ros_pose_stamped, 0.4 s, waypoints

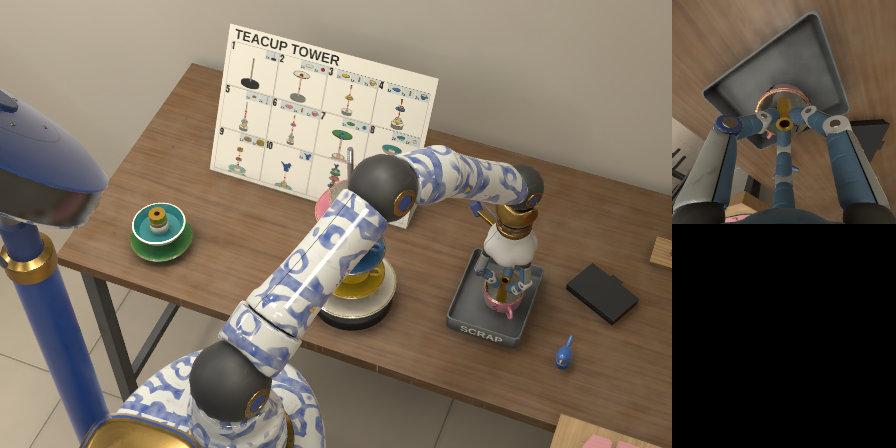R 559 -286 74, -1 0 -100, 45 -89 0, 14, tips 0 -15 146, 13 7 146, -13 8 146. Camera -632 -431 1686, 59 23 -78, 34 -94 -2
pose: {position: {x: 0.5592, y: -0.2856, z: 0.0735}, orientation: {x: -0.973, y: -0.232, z: 0.003, w: 0.000}}
gripper: {position: 0.0139}
thumb: {thumb_x: 0.0000, thumb_y: -0.0146, thumb_z: 0.1458}
index: {index_x: 0.0131, index_y: 0.0075, index_z: 0.1463}
middle: {middle_x: -0.0131, middle_y: 0.0075, middle_z: 0.1462}

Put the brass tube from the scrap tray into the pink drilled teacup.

pose: {position: {x: 0.5523, y: -0.2466, z: 0.2209}, orientation: {x: -0.930, y: -0.367, z: 0.002, w: 0.001}}
gripper: {position: 0.0000}
thumb: {thumb_x: 0.0000, thumb_y: -0.0053, thumb_z: 0.1415}
index: {index_x: -0.0004, index_y: 0.0004, index_z: 0.1393}
middle: {middle_x: 0.0005, middle_y: 0.0005, middle_z: 0.1392}
